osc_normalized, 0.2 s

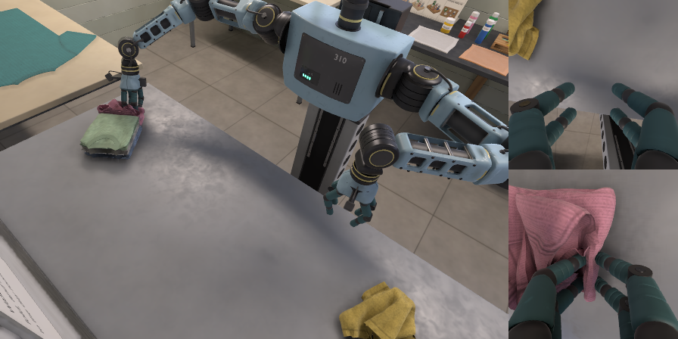R 395 -592 19, 25 18 -95, -76 -57 -31, 4, tips 19 -12 132, 19 8 131, -19 5 132, -19 -16 132. L 371 259 166, 0 0 -100, 17 -99 0, 44, tips 18 30 131, 19 -30 131, -19 -30 131, -19 31 131. Base. Camera 888 328 787, -56 -38 -74, -64 77 9

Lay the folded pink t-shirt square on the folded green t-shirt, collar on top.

[0.000, 0.000, 0.000, 0.000, 0.000, 0.000, 1.00, 0.000, 0.160, -0.160, 0.000, -0.183, -0.282, 0.000, -0.177, -0.290, 0.000, 0.193, -0.275, 0.000, 0.000, 0.000, 0.000, 0.000, 0.000, 0.22, 0.000, 0.000, 0.000, 0.000, 0.000, 0.000, 0.000, 0.000, 0.000, 0.000, 0.000, 0.000, 0.000, 0.000, 0.000]
